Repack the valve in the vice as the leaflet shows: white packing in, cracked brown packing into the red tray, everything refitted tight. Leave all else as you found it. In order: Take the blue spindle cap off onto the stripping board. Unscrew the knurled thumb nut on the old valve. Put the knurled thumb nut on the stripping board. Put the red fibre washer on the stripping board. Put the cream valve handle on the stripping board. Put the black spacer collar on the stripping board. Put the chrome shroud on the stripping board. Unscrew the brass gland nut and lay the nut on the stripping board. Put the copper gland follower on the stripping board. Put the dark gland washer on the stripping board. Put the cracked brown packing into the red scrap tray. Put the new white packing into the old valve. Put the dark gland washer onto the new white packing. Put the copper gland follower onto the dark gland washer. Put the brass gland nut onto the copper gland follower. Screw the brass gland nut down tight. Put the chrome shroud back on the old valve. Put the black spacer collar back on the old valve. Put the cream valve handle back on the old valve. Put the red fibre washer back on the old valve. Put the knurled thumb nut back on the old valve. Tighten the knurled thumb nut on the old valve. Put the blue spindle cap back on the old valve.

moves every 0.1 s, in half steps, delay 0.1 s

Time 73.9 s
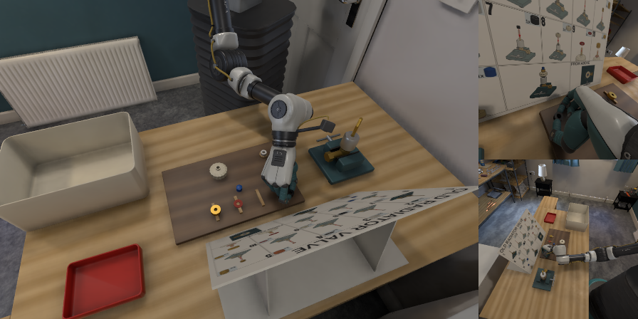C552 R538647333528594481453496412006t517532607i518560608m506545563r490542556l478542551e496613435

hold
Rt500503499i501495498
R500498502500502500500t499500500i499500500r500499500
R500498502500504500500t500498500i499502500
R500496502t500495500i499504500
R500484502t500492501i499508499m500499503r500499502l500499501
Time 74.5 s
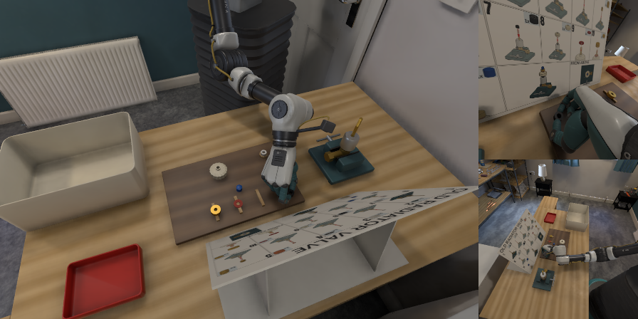C552 R538647333528594481452496413007t517531607i518561609m506545563r490542556l478542551e496613435

R500472502t499492501m500499506r500499504l501498505
R500458502t500497500l500499503
R500458502t500501499i500501500m500500506r500499506l501499505
R500468502m500500505l501499504
Ri500499500m500499505r500500504
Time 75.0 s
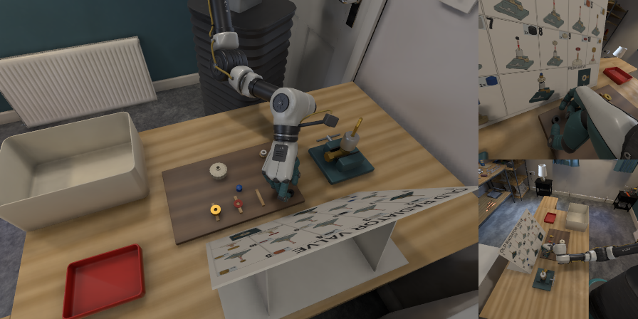C552 R538641333528594480451496413018t517524607i517569608m506544569r490540561l478540555e496613434

Rr500500502l500500502
Rr500500502l500500501
hold
Rt500500501i500501502
Rt501494509i498508511
Rt500481517i497522517
Rt499470515i498529512
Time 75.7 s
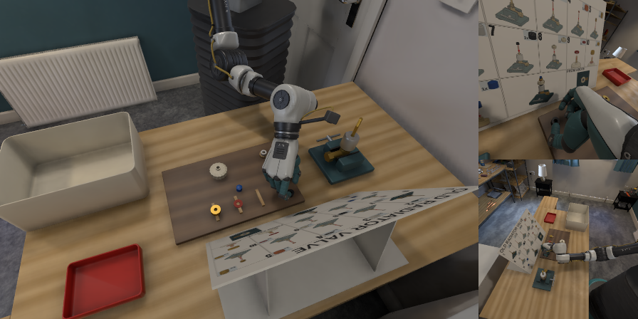C552 R538640333528594480451496413018t517524609i516571612m506543574r490540566l479539559e496612433

Rt501470507i501523505
Rt498483500i501514499
Rt498492499
hold
hold
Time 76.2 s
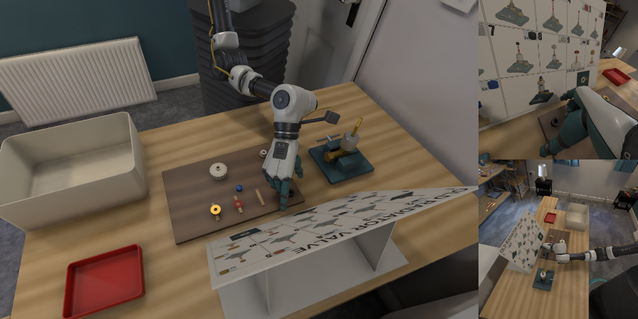C552 R538640333528594480451496413070t516489623i515605624m506543574r490540566l479539559e496612433

hold
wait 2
R500480502t500507502i500495502
R500464504t500516502i500483502
R508442510500496500500
R519434519500488500500i500489500
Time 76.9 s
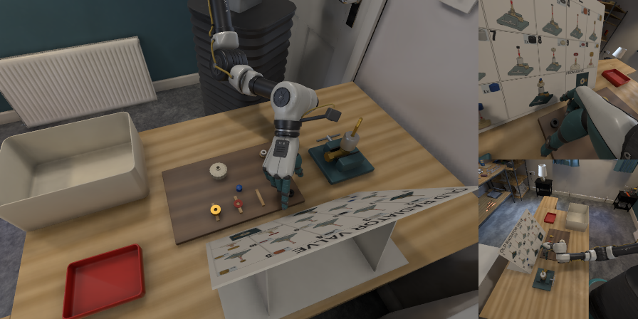C552 R538637333528594480451496413061t515494624i515598626m506543574r490540566l479539559e496612433

R539426533500476500500i500499499
R552430544500466500500t500506498i500501500
R562432552500462500500t500509498i500496500m500500498r500500499l500500499
R562434552500460500500t500500499i500499500m500501500r500500501l500500501
R564432552500460500500t500499500i500495500r500501500l501500500
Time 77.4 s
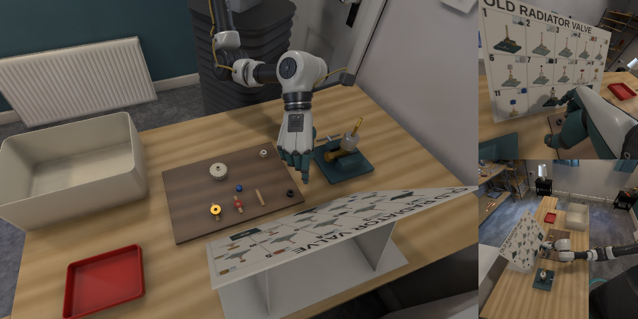C552 R547622341531594486470496405041t515509625i515588626m506543574r490540566l479539559e498611433

R562432552500460500500t500496500i500502500m500500501r500500501l500500501
R562432552500460498500
R562434552502460498500
R564436552502460500500
R562452550500462500500
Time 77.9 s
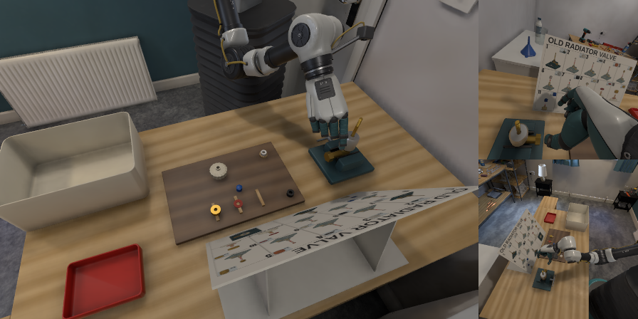C552 R563606354535594497503496400043t515507625i515587626m506544574r490540567l478539560e506609432

R541504537500476500500
R521554519
R504580508
R500572502
R498552502
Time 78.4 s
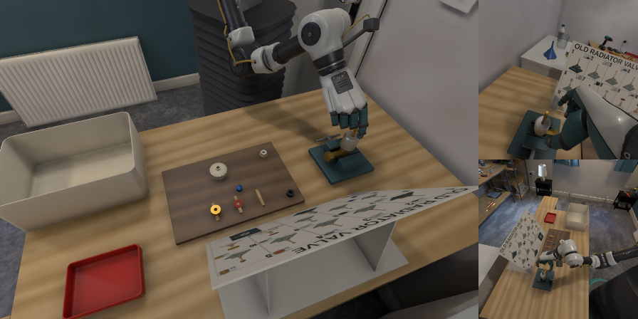C552 R572610361534594504521497402043t515507625i515588626m506544574r490540567l478539560e510611436

R500532502
R500514502
R500502502
hold
hold
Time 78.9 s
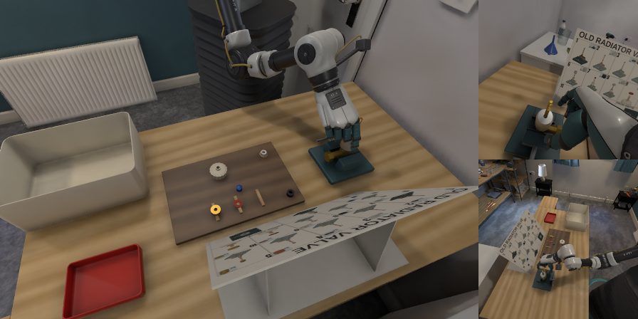C552 R572618361534594504520497402043t515507625i515588626m506544574r490540567l478539560e508614439

hold
R510502506t500504500i500496500
R520508507
R528518509t500504500i500496500
R524524509t500503500i500496500
R516522507t500503500i500496500
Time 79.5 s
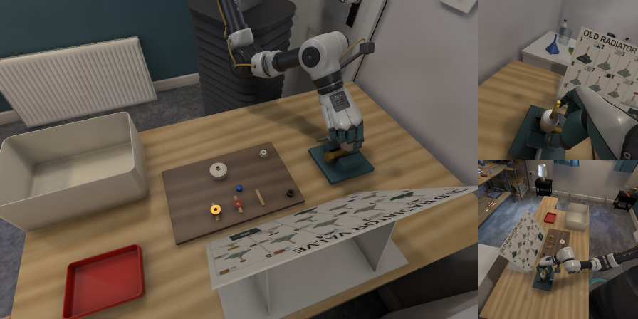C552 R576621361534594504520497402037t515511625i515583626m506544574r490540567l478539560e511614441

R508514506t500503500i500496500
R502504502t500503500i500495500
Rt500504500i500495500
Rt500504500i500494500
Rt500504500i500494500
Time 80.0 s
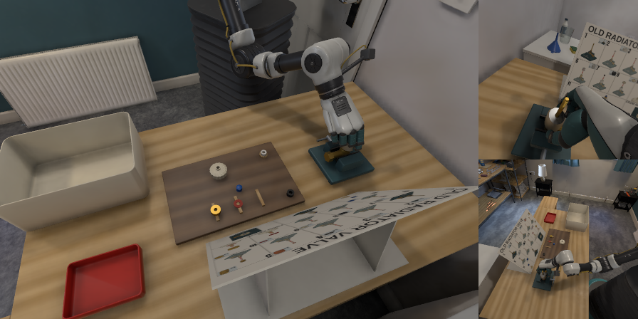C552 R577624362534594504520497402029t515516625i515576626m506543574r490540567l478539560e512614443

Rt500504500i500494500
Rt500504500i500494500
Rt500505500i500494500
Rt500504499i500495499r500500499
R500496504t500509498i501490497m500500498r500500497l501500498
Rt501514497i502485496m500500497
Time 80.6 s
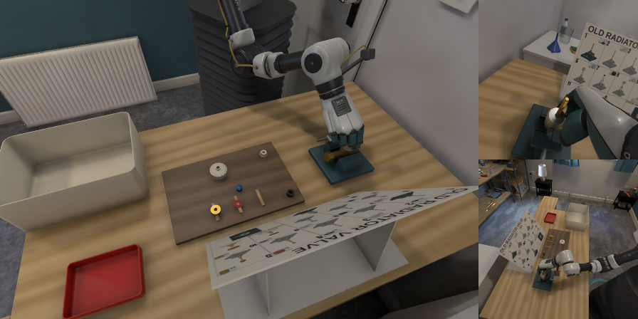C552 R577624362534594504520497402022t515519625i515570626m506543574r490540566l478539560e512614443

Rt501515497m500500497r500500497l501500497
Rt501516497i502485496m500500497r500500497
Rm500500497r500500497l501500497
Rm500500497r500500497
R500492502
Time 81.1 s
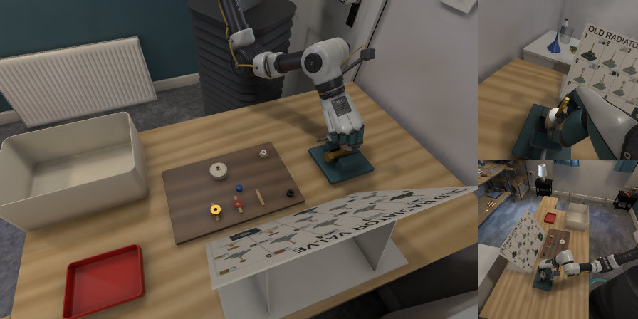C552 R577624362534594504520497402021t515520624i515569625m506544569r490540562l479539556e512615443

R500488502m500500497r500501497l500500498
R500476502
R500466502m500500497r500501498l500500498
R500450502
R500442502t502515497m500501498r499501498l500501499
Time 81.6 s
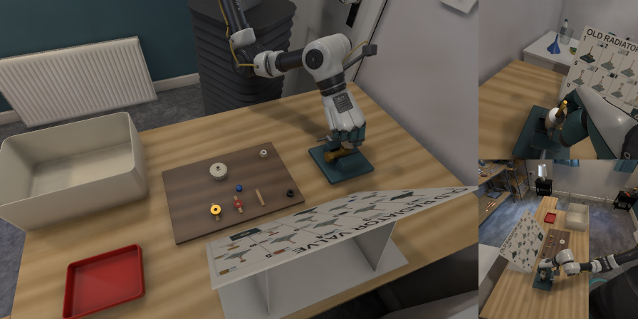C552 R577621362534594504520497402021t515520624i515569625m506544565r490541558l479540553e513614442

R500434502
R500434502
R498432502m500501499r500502499l500501499
R498434502
R500432504
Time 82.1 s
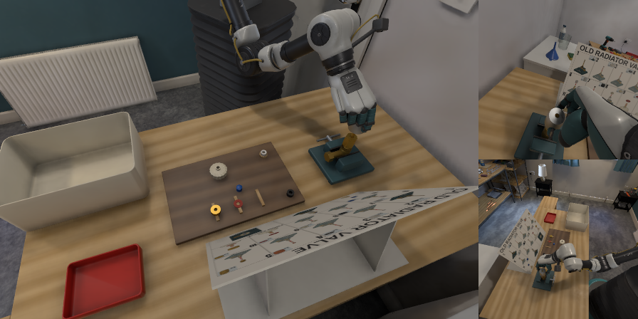C552 R577607362534594504520497402022t515520624i515569625m506545563r490542556l478541552e517609437

R498436504
R480450501500504500500
R456470498500512500500
R428506495500524500500
R410534493500532500500
